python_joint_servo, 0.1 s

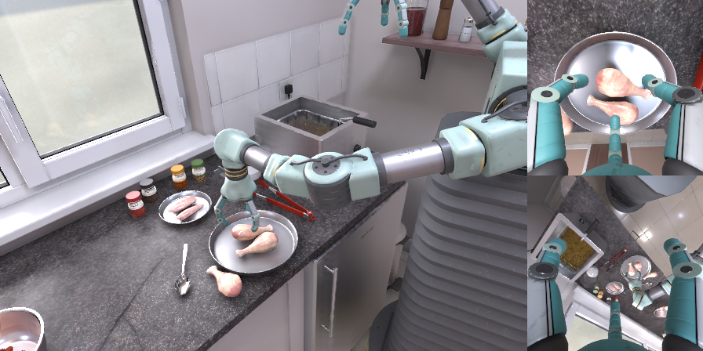R joints 139 4 -92 72 -93 134 114, 382 35 1434, 0 0 -100, 0 100 0, 142, tips 0 -82 147, 71 41 147, -71 41 147. L joints 74 34 -71 55 -142 109 -97, 626 338 972, 0 0 -100, 17 -99 0, 86, tips 0 51 147, 44 -26 147, -44 -26 147. Torso joints 476. Camera 166 945 1613, 44 -71 -55, -87 -49 -6
right.servo_j([2.426, 0.072, -1.602, 1.252, -1.616, 2.332, 1.991])
right.gripper.move(0.142)
right.move_thumb(0.000, -0.082, 0.147)
right.move_index(0.071, 0.041, 0.147)
right.move_middle(-0.071, 0.041, 0.147)
left.servo_j([1.285, 0.596, -1.237, 0.960, -2.474, 1.908, -1.695])
left.gripper.move(0.086)
left.move_thumb(0.000, 0.051, 0.147)
left.move_index(0.044, -0.026, 0.147)
left.move_middle(-0.044, -0.026, 0.147)
torso.move(0.476)

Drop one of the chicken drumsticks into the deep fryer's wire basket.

left.servo_j([1.274, 0.586, -1.234, 0.932, -2.472, 1.888, -1.702])
left.gripper.move(0.078)
left.move_thumb(0.000, 0.046, 0.147)
left.move_index(0.040, -0.023, 0.147)
left.move_middle(-0.040, -0.023, 0.147)
